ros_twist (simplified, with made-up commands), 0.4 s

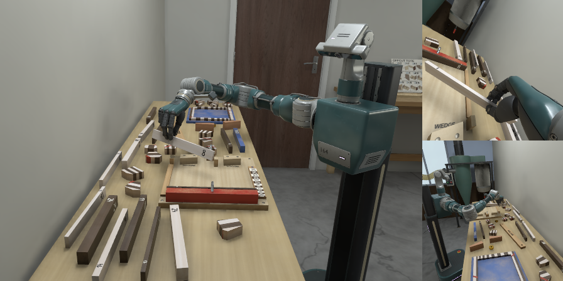R 542 -318 946, 29 18 -94, 80 48 34, 3, tips 15 37 124, 23 56 125, 7 55 125, -10 43 56, -22 42 51. Base. Camera 1009 742 1316, -49 -82 -32, -86 50 3

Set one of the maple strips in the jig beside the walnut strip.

twist: {linear: {x: 0.018, y: 0.280, z: -0.001}, angular: {x: 0.08, y: -0.10, z: 0.66}}
gripper: {position: 0.000}
thumb: {thumb_x: 0.000, thumb_y: 0.000, thumb_z: 0.000}
index: {index_x: 0.000, index_y: 0.000, index_z: 0.000}
middle: {middle_x: 0.000, middle_y: 0.000, middle_z: 0.000}
ring: {ring_x: 0.000, ring_y: 0.000, ring_z: 0.000}
little: {little_x: 0.000, little_y: 0.000, little_z: 0.000}
cmd_vel: {linear: {x: 0.000, y: 0.000}, angular: {z: 0.000}}
